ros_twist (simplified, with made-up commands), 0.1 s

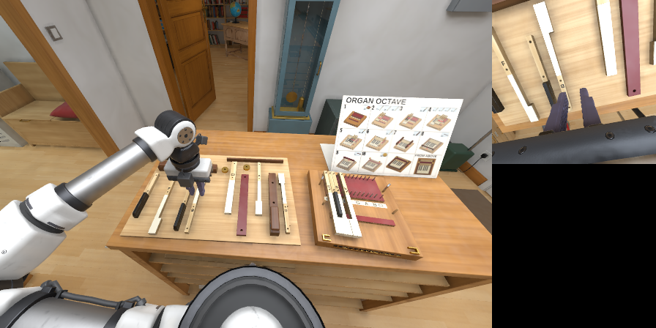R 559 175 1018, 1 0 -100, 0 -100 0, 20. Base. Camera 251 6 1459, 70 5 -71, 7 -100 0

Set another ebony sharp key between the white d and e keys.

twist: {linear: {x: -0.011, y: 0.165, z: -0.103}, angular: {x: -0.07, y: -0.01, z: 0.04}}
gripper: {position: 0.020}
cmd_vel: {linear: {x: 0.000, y: 0.000}, angular: {z: 0.00}}
